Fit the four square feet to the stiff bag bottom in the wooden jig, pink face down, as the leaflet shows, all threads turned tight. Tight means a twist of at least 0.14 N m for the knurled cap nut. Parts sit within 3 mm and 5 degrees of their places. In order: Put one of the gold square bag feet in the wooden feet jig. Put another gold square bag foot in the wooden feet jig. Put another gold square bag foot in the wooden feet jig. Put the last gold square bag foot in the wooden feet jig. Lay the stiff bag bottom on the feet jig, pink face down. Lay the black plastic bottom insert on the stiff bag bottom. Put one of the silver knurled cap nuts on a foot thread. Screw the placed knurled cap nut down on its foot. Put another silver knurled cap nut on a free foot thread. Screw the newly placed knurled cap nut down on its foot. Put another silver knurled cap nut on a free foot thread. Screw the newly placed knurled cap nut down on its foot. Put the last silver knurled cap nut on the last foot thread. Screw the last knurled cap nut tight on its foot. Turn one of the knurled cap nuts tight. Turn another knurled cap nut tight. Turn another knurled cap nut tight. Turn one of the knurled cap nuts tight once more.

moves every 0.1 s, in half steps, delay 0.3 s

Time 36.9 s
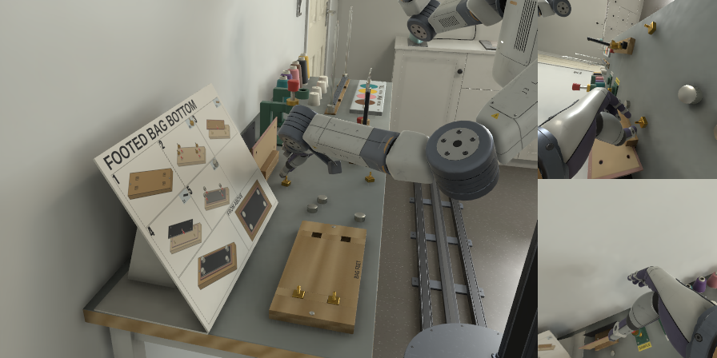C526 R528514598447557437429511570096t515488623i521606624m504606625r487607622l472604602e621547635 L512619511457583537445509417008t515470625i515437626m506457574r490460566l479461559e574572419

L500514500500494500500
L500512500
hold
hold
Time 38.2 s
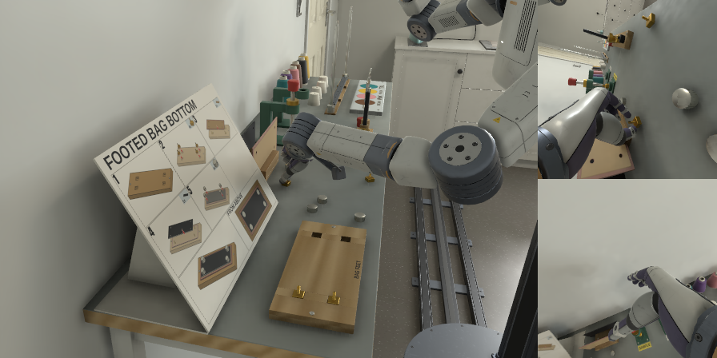C526 R528514598447557437429511570096t515488623i521606624m504606625r487607622l472604602e621547635 L511623511455583534450509414007t515469625i515438626m506457574r490460566l479461559e576574419

Lt500495500i501506499
Lt500498499
Lt501497499i501505499m500500499r500500499l500500499
Lm500500498
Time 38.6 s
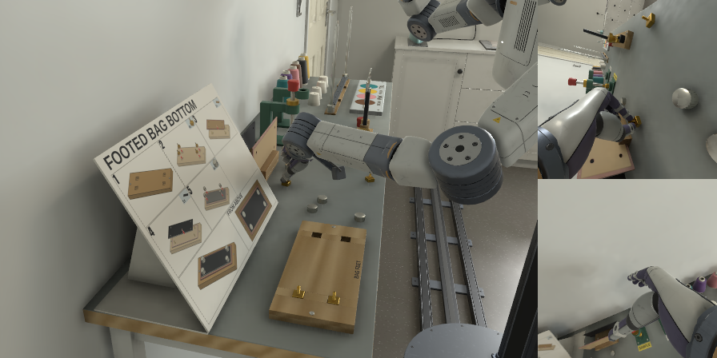C526 R528514598447557437429511570096t515488623i521606624m504606625r487607622l472604602e621547635 L511623511455583534450509414000t515463625i516445626m506457574r490460566l479461559e576574419

Lr500499498l500500498
Li500503499
L500498500
L501484496
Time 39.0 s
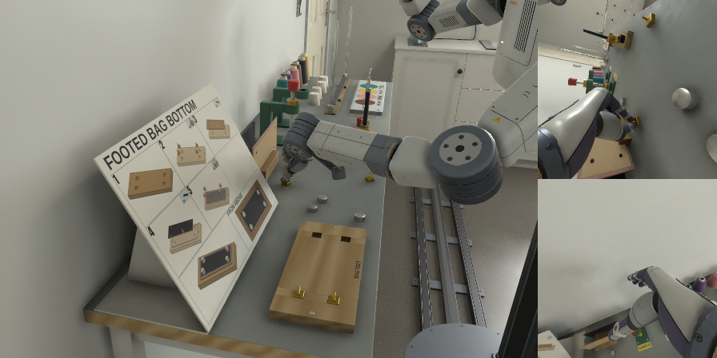C526 R528514598447557437429511570096t515488623i521606624m504606625r487607622l472604602e621547635 L511623511455583534450509414000t515463625i517447626m506457573r490460565l479461559e576574419

L503468487
L508454468500496500500
L512452443500494500500e513476436
L518464417500490500500e529478418
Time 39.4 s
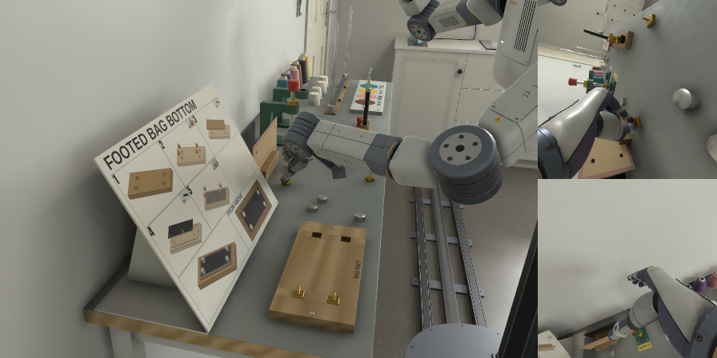C526 R527514598447557437429511570096t515488623i521606624m504606625r487607622l472604602e621547635 L511622511455583534450509414000t515464625i517448626m506457572r490459564l478461558e576574418

L520480398500488500500e545482411
L523494393501488498500e553484414
L522498395501486498500
L523502398500486500500
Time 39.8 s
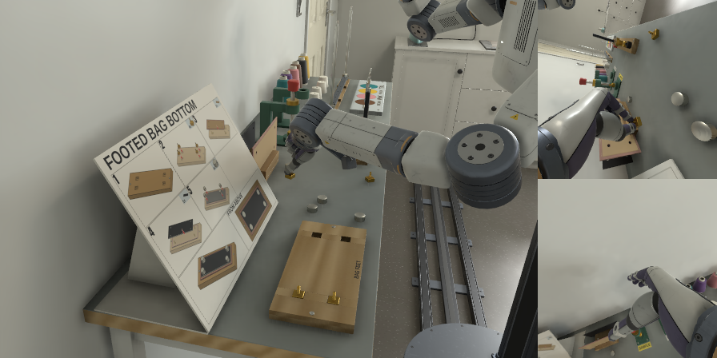C526 R527514599447557437429511570096t515488623i521606624m504606625r487607622l472604602e621547635 L514613500453583532454508412000t515464625i517448626m506457572r490459564l478461557e579569406

L521500397500486500500
L521500397500488500500
L521502394500488500500
L520504398500486500500
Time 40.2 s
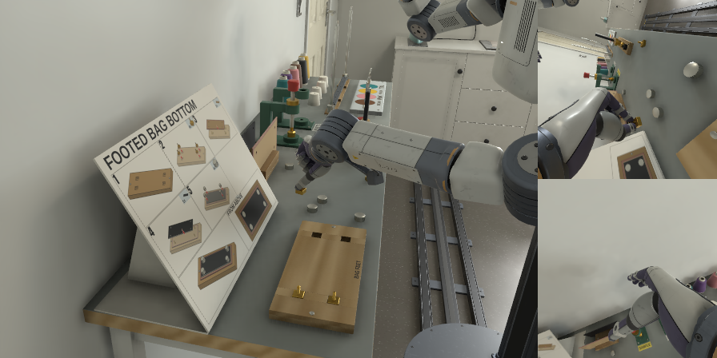C526 R527514598447557437429511570096t515488623i521606624m504606625r487607622l472604602e621547635 L519612478451583527463509407000t515464625i517448626m506457572r490459564l478461557e591566389

L518506410500488500500e552462454
L513510442500494500500
L504514473
L501514496
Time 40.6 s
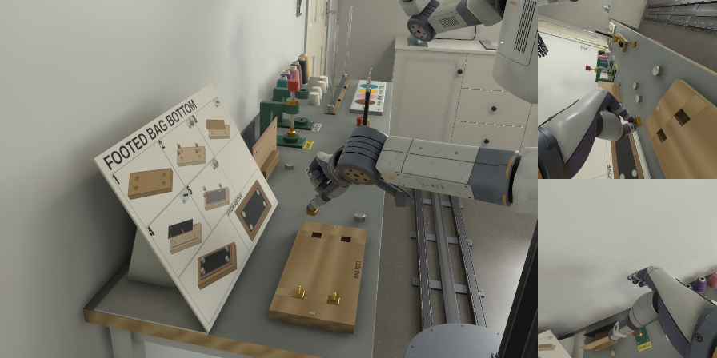C526 R528514598447557437429511570096t515488623i521606624m504606625r487607622l472604602e621547635 L522612458448582523471509405000t515464625i517448626m506457572r490459564l478461557e604560377

L499506502
hold
hold
L500500500
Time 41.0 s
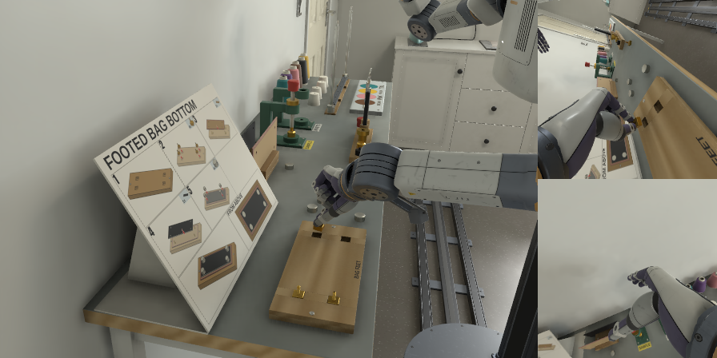C526 R528514598447557437429511570096t515488623i521606624m504606625r487607622l472604602e621547635 L525614448447582522475509404000t515464625i517448626m506457572r490459564l478461557e608557373

hold
hold
L496504502495488491500
L495508503491478483500
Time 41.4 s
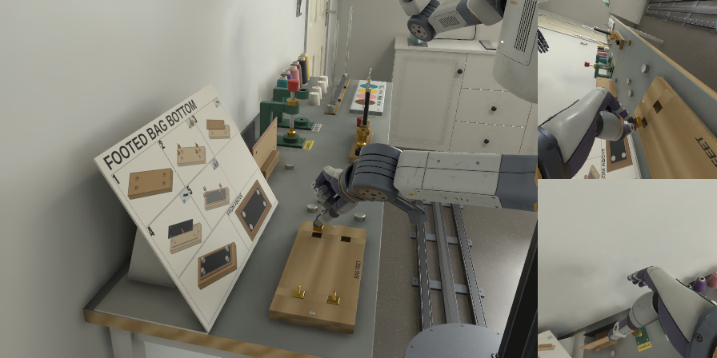C526 R528514598447557437429511570096t515488623i521606624m504606625r487607622l472604602e621547635 L525615448447582521475509404000t515464625i517448626m506457572r490459564l478461557e608557373

L493508505489474481500
L495508506490478484500
L496506505495488491500
L499506502498496496500
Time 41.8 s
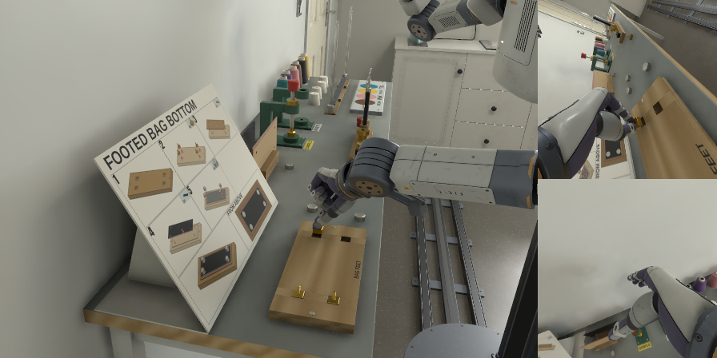C526 R528514598447557438429511570096t515488623i521606624m504606625r487607622l472604602e621547635 L524616448451586515483507402000t515464625i517448626m506457572r490459564l478461557e606557374

L500506497
L500506500
hold
L499502502
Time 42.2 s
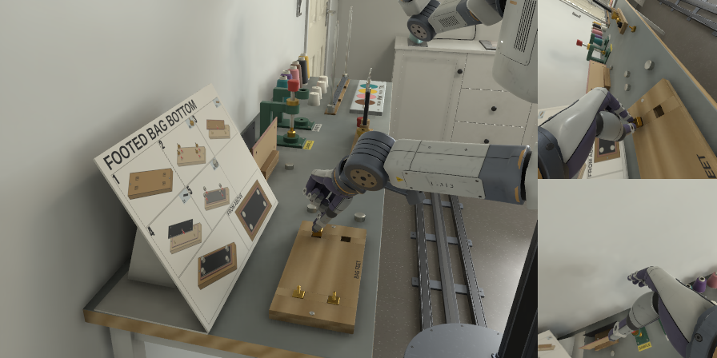C526 R527514598447557437429511570096t515488623i521606624m504606625r487607622l472604602e621547635 L524618448457590506493504400000t515464625i517448626m506457572r490459564l478461557e604556375

L496502502
L496502502
L497502500502500501500
L499502502502500504500
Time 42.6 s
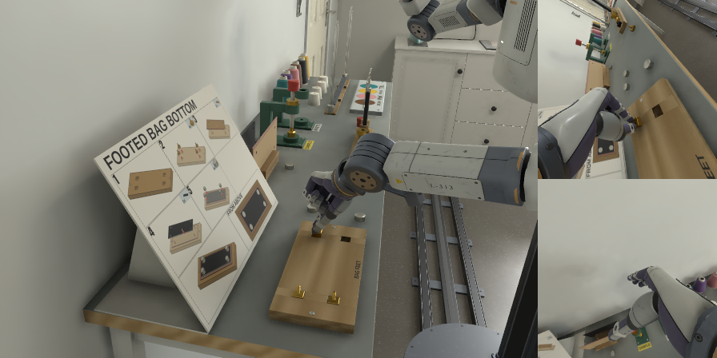C526 R528514598447557437429511570096t515488623i521606624m504606625r487607622l472604602e621547635 L523618448457590506493503400000t515464625i517448626m506457572r490459564l478461557e604557375

L503502500503500512500
L507502498505500519500
L511504496505500519500
L508502496503500515500
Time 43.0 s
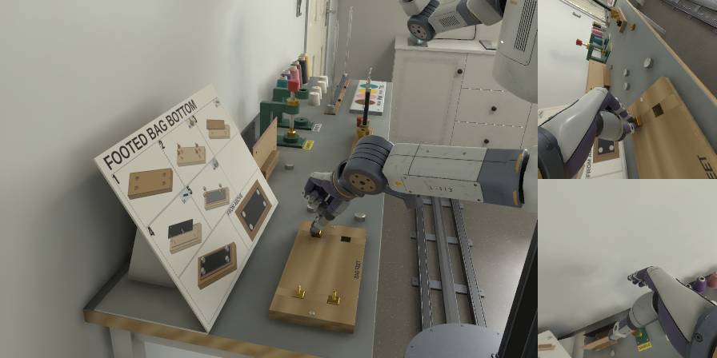C526 R527514598447557437429511570096t515488623i521606624m504606625r487607622l472604602e621547635 L523619449456590507493504400000t515464625i517448626m506457572r490459564l478461557e604557375

L503502500503500510500
hold
hold
hold
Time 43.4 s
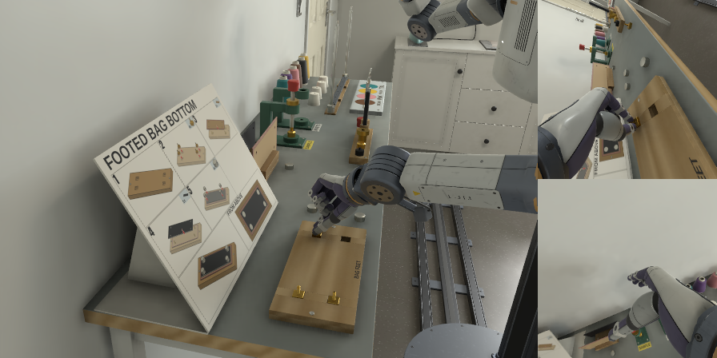C526 R528514598447557437429511570096t515488623i521606624m504606625r487607622l472604602e621547635 L524619448444583509493506400000t515464625i517448626m506457572r490459564l478461557e609557373

hold
L503502500t500498499i500501500
L500504500t499500500i500499500
L500504500t500502500i500498501
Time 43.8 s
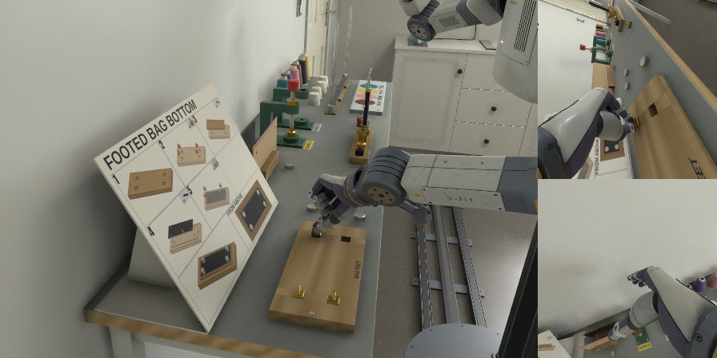C526 R527514598447557437429511570096t515488623i521606624m504606625r487607622l472604602e621547635 L524619448444582510493506400000t515464625i517448626m506457572r490459564l478461557e609557373

L500504500t500504500i499496500
Lt500510500i498488500m500500501r500500501l500500501
Lt500506500i498490500
Lt500502499m500500502r500500502l500500502
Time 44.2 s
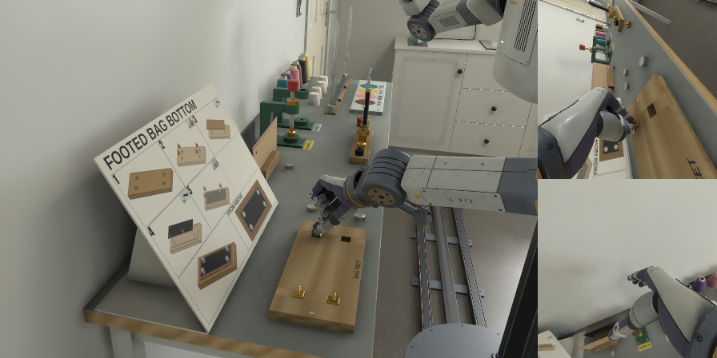C526 R527514598447557437429511570096t515488623i521606624m504606625r487607622l472604602e621547635 L524620448444582510493507400000t515465625i516447626m506457572r490459564l478461557e609558373

Lt500498499i500498499
L500494500r500501501
L501488498t500499500
L503484500
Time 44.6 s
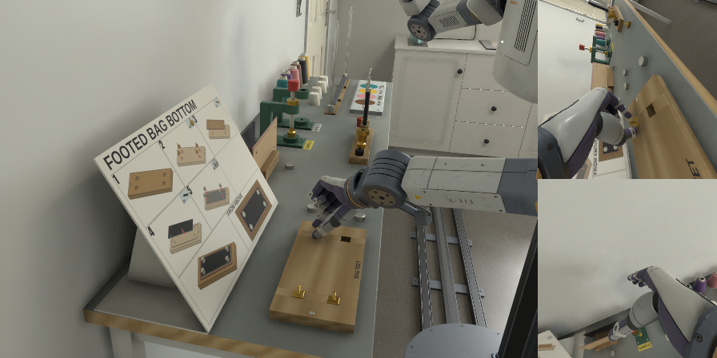C526 R528514598447557437429511570096t515488623i521606624m504606625r487607622l472604602e621547635 L524620448444582510493507400009t515471625i515437626m506457574r490459565l478461559e609558373

L503482500
L503482500
L503486500
hold
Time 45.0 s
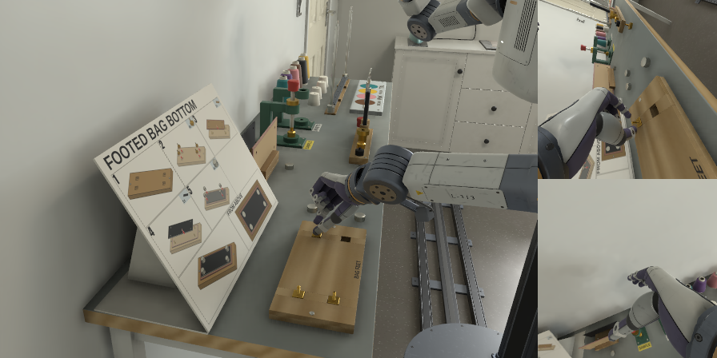C526 R528514598447557437429511570096t515488623i521606624m504606625r487607622l472604602e621547635 L524618448444582509493506400008t515470624i515437625m506457574r490460566l478461560e610557373

L500498500
hold
hold
L500486503
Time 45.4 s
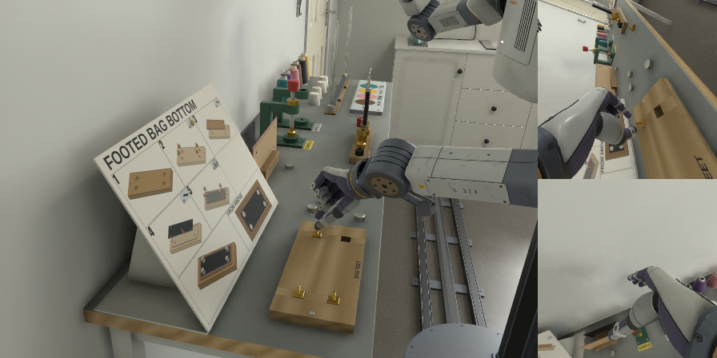C526 R528514598447557437429511570096t515488623i521606624m504606625r487607622l472604602e621547635 L525615448444582510493506400008t515470624i515437625m506457574r490460566l478461560e610555372

L505474509500498500500
L518474529501494498500
L530482555500492497500
L543492580500488497500
L551498594501486498500
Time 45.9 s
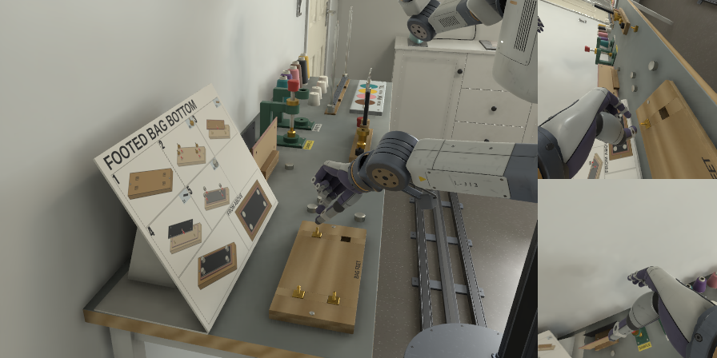C526 R527514598447557437429511570096t515488623i521606624m504606625r487607622l472604602e621547635 L525612449444582509494506400008t515470624i515437625m506457574r490460566l478461560e610554371

L554500596502484497500
L550498588501484498500
L548500584501484498500
L545500585501484498500
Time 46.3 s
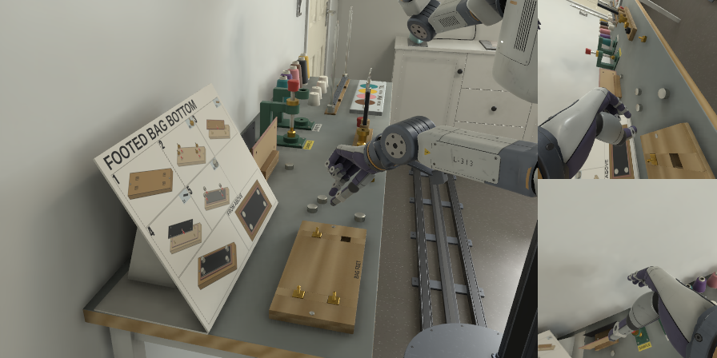C526 R527514598447557437429511570096t515488623i521606624m504606625r487607622l472604602e621547635 L535611466445583505502507400008t515470624i515437625m506457574r490460566l478461560e608559374

L546498587501484498500
L547498586501484498500
L547500586501484498500
L548500587501486498500
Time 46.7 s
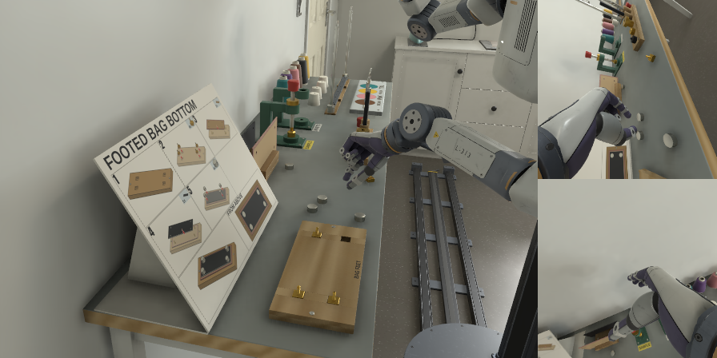C526 R528514598447557438429511570096t515488623i521606624m504606625r487607622l472604602e621547635 L545611484446584499514508401008t515470624i515437625m506457574r490460566l478461560e609575386

L549504590501486498500
L550510591500486497500
L545524582500488497500
L536534564500490500500
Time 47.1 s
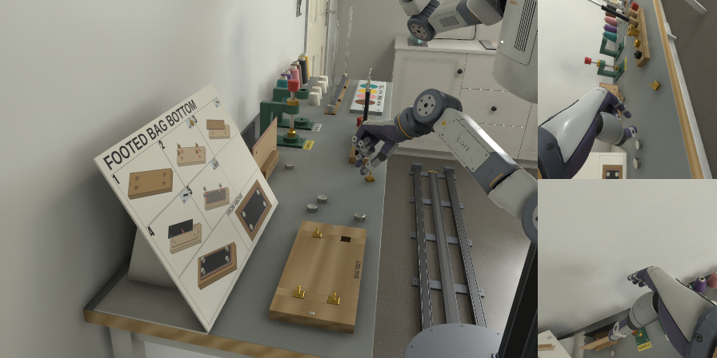C526 R528514598447557438429511570096t515488623i521606624m504606625r487607622l472604602e621547635 L554610502447585494525509403008t515470624i515437625m506457574r490460566l478461560e611591405

L521534537
L510526516
L503518502
L500508500
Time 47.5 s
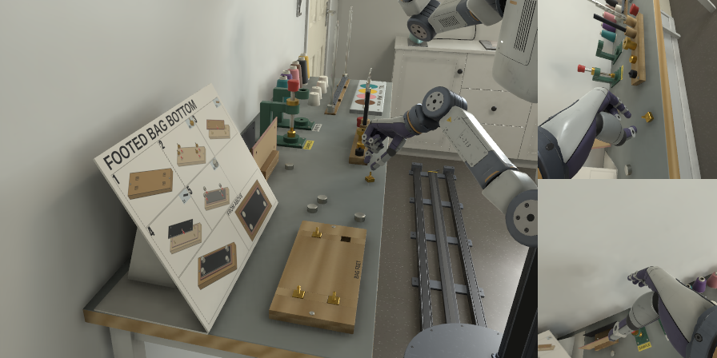C526 R528514599447557437429511570096t515488623i521606624m504606625r487607622l472604602e621547635 L563616518449585490533508406008t515470624i515437625m506457574r490460566l478461560e616601424

hold
hold
hold
hold
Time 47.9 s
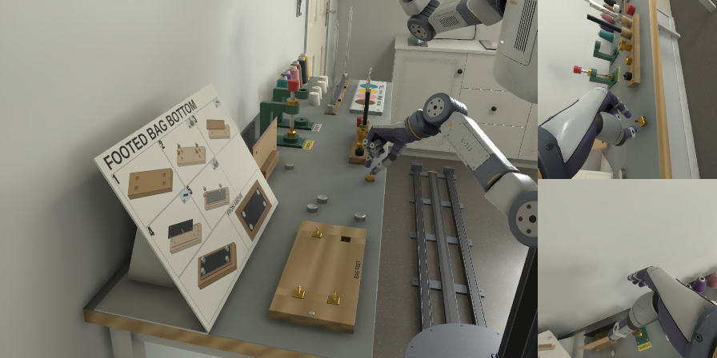C526 R527514598447557438429511570096t515488623i521606624m504606625r487607622l472604602e621547635 L564619519449585490533509406008t515470624i515437625m506457574r490460566l478461560e619602426

hold
L499508502500506500500
L499516502501510498500
L499520502501510498500
L500518500
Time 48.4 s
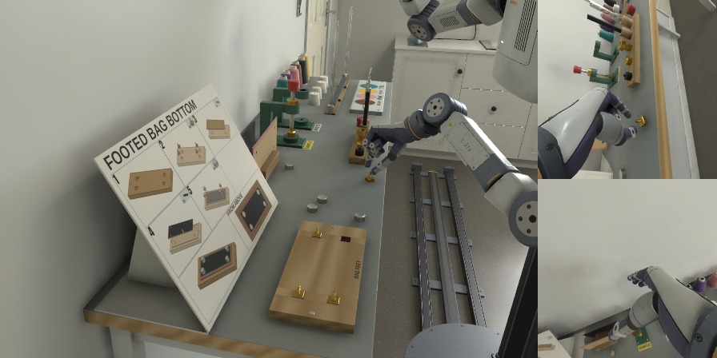C526 R528514598447557437429511570096t515488623i521606624m504606625r487607622l472604602e621547635 L564619519449585490533509406008t515470624i515437625m506457574r490460566l478461560e619602425

L500512500
hold
hold
hold
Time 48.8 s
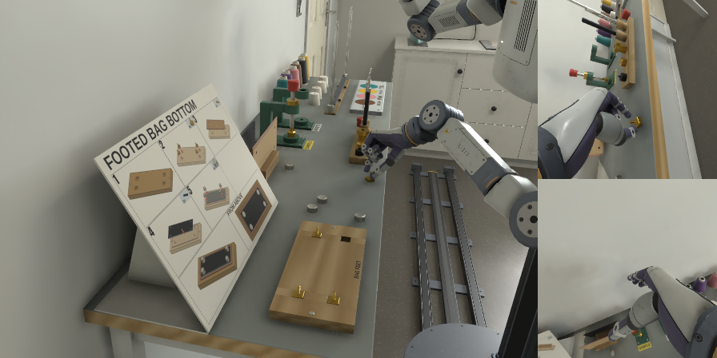C526 R527514598447557437429511570096t515488623i521606624m504606625r487607622l472604602e621547635 L563622519449586493527509404008t515470624i515437625m506457574r490460566l478461560e617601423

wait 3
Lt500495500i500503501
hold
Lt500495500i500504500
Lt500495500i501507500
Lt500495500i501506500
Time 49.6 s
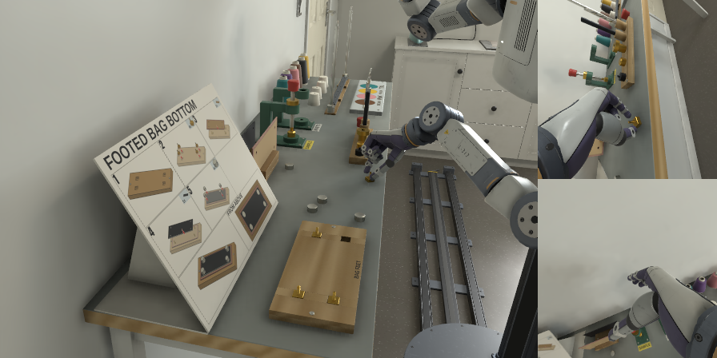C526 R528514598447557437429511570096t515488623i521606624m504606625r487607622l472604602e621547635 L563623519449586493527509404007t515469624i515437625m506457574r490460566l478461560e618601423

Lt500495500i501506500
Lt500495500i501506499
Lt500498499i500504499
Lm500500499r500500499l501500499
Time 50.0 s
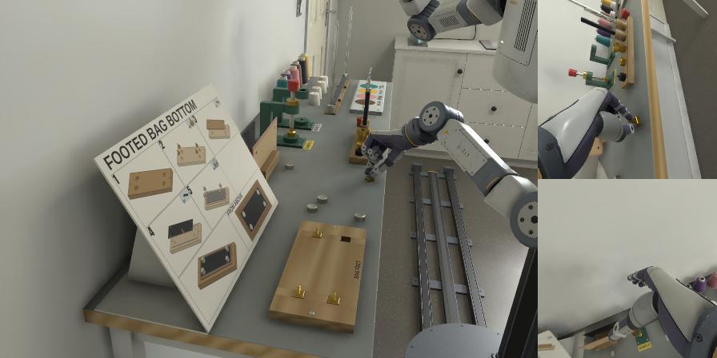C526 R528514598447557437429511570096t515488623i521606624m504606625r487607622l472604602e621547635 L563623519449586493527509404000t515463625i516444626m506457574r490460566l478461560e618601423

Lm500500498r500499498l501500498
hold
hold
L498484496500502500500
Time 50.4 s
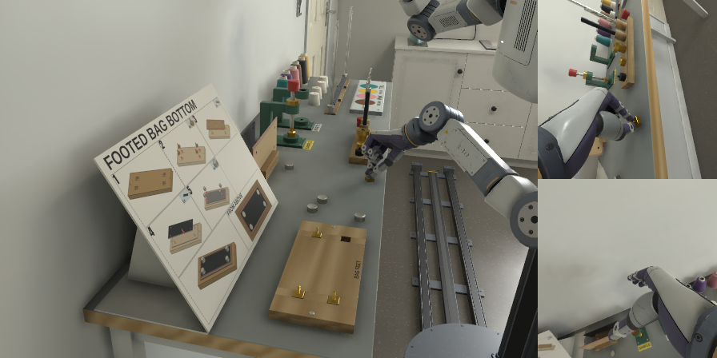C526 R528514598447557437429511570096t515488623i521606624m504606625r487607622l472604602e621547635 L563623519449586493527509404000t515462625i516446626m506457574r490460565l479461559e618601423

L497466488
L489452466500506500500
L480450441500510500500
L469464414499516502500
L464484397500520500500
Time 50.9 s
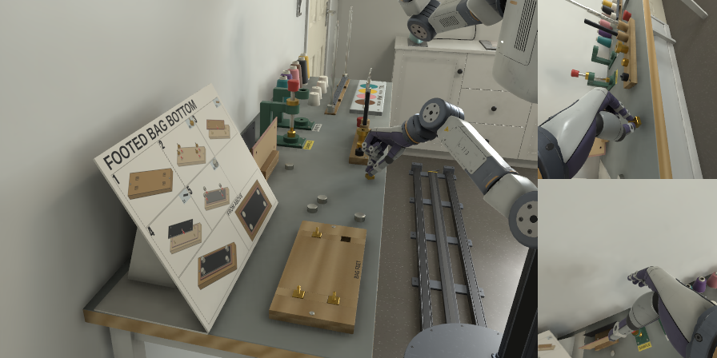C526 R528514598447557437429511570096t515488623i521606624m504606625r487607622l472604602e621547635 L563620518449586494527509404000t515462625i516446626m506457572r490459564l479461558e616600422

L464496392500522500500
L464498392500522500500
L464498395500522500500
L463500396500522500500
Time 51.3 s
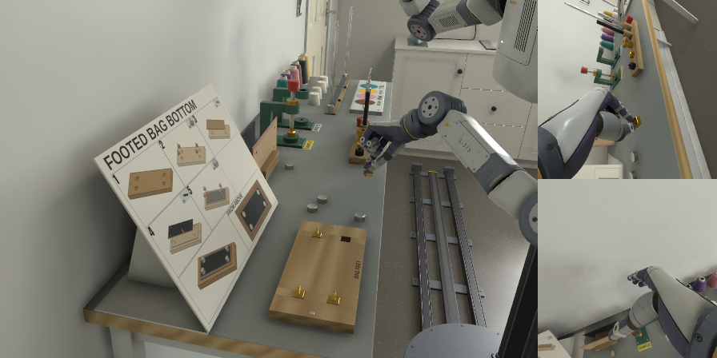C526 R527514598447557437429511570096t515488623i521606624m504606625r487607622l472604602e621547635 L558612502448585499516509402000t515462625i516446626m506457572r490459564l479461558e611590403

L464502395498522499500
L465502396500522497500
L466500399501520498500
L465500403500518500500e521444468
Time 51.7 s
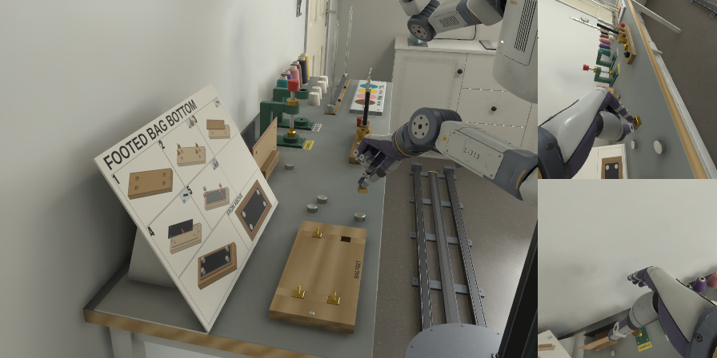C526 R528514598447557437429511570096t515488623i521606624m504606625r487607622l472604602e621547635 L550612480448585507500509400000t515462625i516446626m506457572r490459564l479461558e610568379

L466502404500518500500e526472480
L469504407501520498500
L475506429500516500500
L488512467
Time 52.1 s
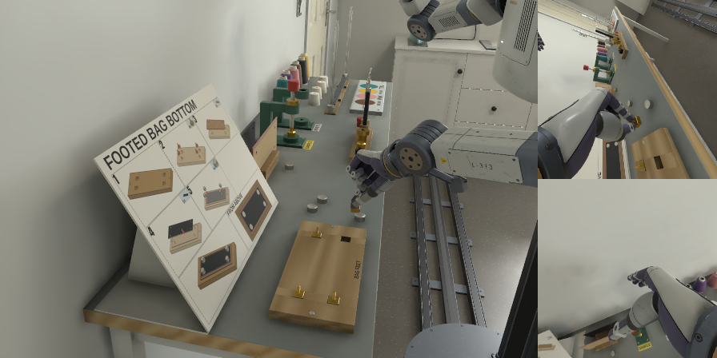C526 R527514598447557437429511570096t515488623i521606624m504606625r487607622l472604602e621547635 L543612459450585514486508401000t515462625i516446626m506457572r490459564l479461558e612549369

L497514490500504500500
L501508498
L502504501
hold
